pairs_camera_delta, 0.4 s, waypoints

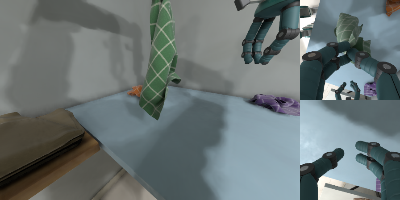R 277 -108 253, 1 93 37, 19 -37 91, 18, tips 0 -18 145, 12 17 147, -12 17 147. L 20 -268 248, 0 93 37, 23 -36 90, 0, tips 0 5 144, 12 -8 147, -12 -5 145. Base. Head 10 22. Camera 173, 0 -93 -38

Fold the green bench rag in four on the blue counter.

R: grip=+1 thumb thumb_x=+0 thumb_y=-1 thumb_z=+0 index index_x=+0 index_y=+0 index_z=+0 middle middle_x=+0 middle_y=+0 middle_z=+0 | L: position x=-1 y=+0 z=+1 rotation rx=-0.2 ry=+0.2 rz=+0.0 grip=+1 thumb thumb_x=+0 thumb_y=-26 thumb_z=-17 index index_x=+0 index_y=+23 index_z=-13 middle middle_x=+0 middle_y=+18 middle_z=-10 | base forward=+0 left=+0 turn_left=+0.0 | head pan=+0.3 tilt=+0.0
